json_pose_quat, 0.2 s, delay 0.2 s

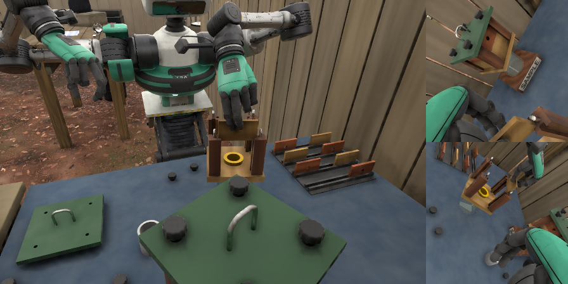R 405 -282 294, 13 -7 -99, 54 84 1, 44, tips 15 17 125, 23 76 126, 7 76 125, -10 40 66, -22 39 60. L 588 30 259, 9 21 -97, -95 32 -2, 3, tips 15 -36 124, 24 -55 125, 7 -54 126, -10 -42 56, -22 -41 51. Base. Camera 1057 -170 513, -82 26 -51, 30 95 0
{"right": {"position": [0.405, -0.282, 0.294], "rotation": [0.070, 0.280, 0.957, -0.016], "gripper": 0.044, "thumb": [0.015, 0.017, 0.125], "index": [0.023, 0.076, 0.126], "middle": [0.007, 0.076, 0.125], "ring": [-0.010, 0.040, 0.066], "little": [-0.022, 0.039, 0.060]}, "left": {"position": [0.588, 0.030, 0.259], "rotation": [0.101, -0.578, 0.807, 0.059], "gripper": 0.003, "thumb": [0.015, -0.036, 0.124], "index": [0.024, -0.055, 0.125], "middle": [0.007, -0.054, 0.126], "ring": [-0.010, -0.042, 0.056], "little": [-0.022, -0.041, 0.051]}, "base": [0.000, 0.000, 0.000]}

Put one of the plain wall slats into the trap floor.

{"right": {"position": [0.405, -0.281, 0.294], "little": [-0.021, 0.039, 0.059]}, "left": {"position": [0.588, 0.030, 0.237], "gripper": 0.000, "thumb": [0.016, -0.048, 0.120], "index": [0.023, -0.049, 0.123], "middle": [0.006, -0.046, 0.122], "little": [-0.021, -0.041, 0.051]}}
